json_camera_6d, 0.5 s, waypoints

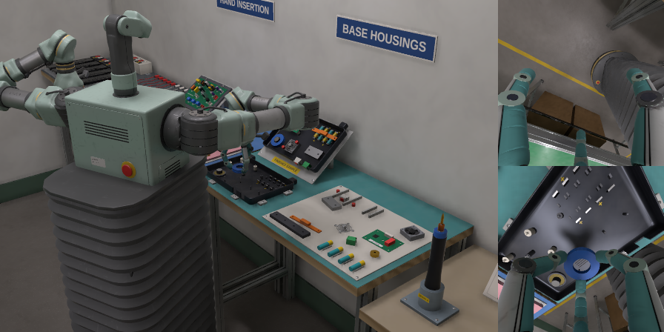R -31 -1 1976, 2 90 44, -60 36 -71, 48, tips 0 -32 146, 28 16 146, -28 16 146. L -596 -176 1931, 2 90 44, 100 -6 7, 142, tips 0 82 147, 71 -41 147, -71 -41 147. Base. Camera 1711, -2 -90 -44
{"right": {"position": [-0.031, -0.001, 1.976], "rotation": [0.800, 0.248, -0.546, -0.600, 0.359, -0.715], "gripper": 0.048, "thumb": [0.000, -0.032, 0.146], "index": [0.028, 0.016, 0.146], "middle": [-0.028, 0.016, 0.146]}, "left": {"position": [-0.596, -0.176, 1.931], "rotation": [-0.093, -0.432, 0.897, 0.995, -0.059, 0.075], "gripper": 0.142, "thumb": [0.000, 0.082, 0.147], "index": [0.071, -0.041, 0.147], "middle": [-0.071, -0.041, 0.147]}, "base": [0.000, 0.000, 0.000]}

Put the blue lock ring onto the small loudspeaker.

{"right": {"position": [-0.106, -0.009, 2.051], "rotation": [0.781, 0.262, -0.567, -0.625, 0.355, -0.696], "gripper": 0.034, "thumb": [0.000, -0.025, 0.143], "index": [0.017, 0.010, 0.143], "middle": [-0.018, 0.011, 0.143]}, "left": {"position": [-0.596, -0.176, 1.931], "rotation": [-0.093, -0.432, 0.897, 0.995, -0.059, 0.075], "gripper": 0.142, "thumb": [0.000, 0.082, 0.147], "index": [0.071, -0.041, 0.147], "middle": [-0.071, -0.041, 0.147]}, "base": [0.000, 0.000, 0.000]}
